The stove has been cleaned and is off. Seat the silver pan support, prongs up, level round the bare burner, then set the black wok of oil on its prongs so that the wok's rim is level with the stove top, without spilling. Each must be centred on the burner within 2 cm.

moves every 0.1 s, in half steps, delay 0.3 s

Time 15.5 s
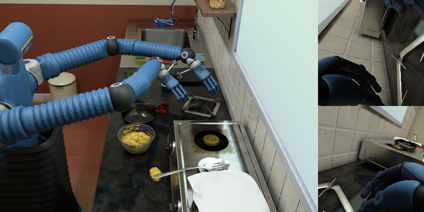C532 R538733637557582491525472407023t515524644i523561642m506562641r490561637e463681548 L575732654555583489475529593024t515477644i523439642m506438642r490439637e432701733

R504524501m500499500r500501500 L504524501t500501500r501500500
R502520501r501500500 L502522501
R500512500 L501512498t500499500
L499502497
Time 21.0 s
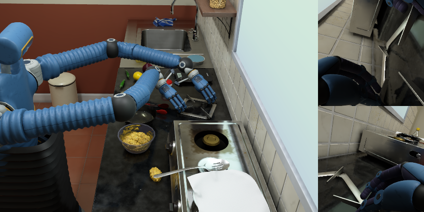C532 R535743633557582491526472408021t516524644i523560642m506561642r490561637e465687543 L572743651555583490473529592022t514477644i523440642m506439642r490439637e431703734

Rt499503500i500497500m500497500r500496500 Lt501497500i500504500m500504500r500503500
Rt499505500i500495500m500495500r500495500 Lt501495500i500505500m500505500r500505500
Ri500495500m500495500r500495500 Li500505500m500506500r500505500
R499498496498502499500t499505500i500495500m500495500r500495500 Lt501495500i500505500m500506500r500505500
R499498496t499504499i500495500m500495500r500495500 Lt501495500i500505500m500506500r500505500
Rt499504499i500495500m500495500r500495500 Li500506500m500506500r500505500
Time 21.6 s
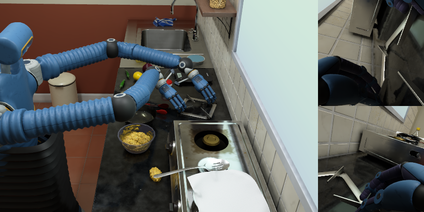C532 R535743633557582491526472408014t516527644i523555642m506556642r490556638e465687543 L572743651555583490473529592014t514473644i523445642m506444642r490443637e431703734

Rt500504499i500495500m500495500r500495500 Lt500496500i499506500m500501500r500505500
Rt500505500i500495500m500495500r500495500 Lt500496499i499501499r500505500
Rt500505500i499497499m500499499r500493499 Lt500501500i499502499m500502499r500505500
Rt501517498i498492495m500496497r500492499 Lt501490500i499508497m499506498r500506500
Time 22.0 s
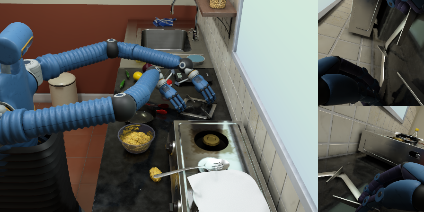C532 R535743633557582490525471408002t515532644i523550643m506550642r490553638e465687544 L572743650555583490473529592003t515469644i523451643m506450643r490450638e431703734

Rt502530495i497487492m500493495 Lt501478498i497514494m499508496
R498500499503500499500t503534494i497486493m500492496r500494497 Lt502468494i496517491m499509495
Rt504534494i497486494m499491496r500493497
R499502497i497488495m499490495r500493496 Lt503470494i496518491m500510495r500501500
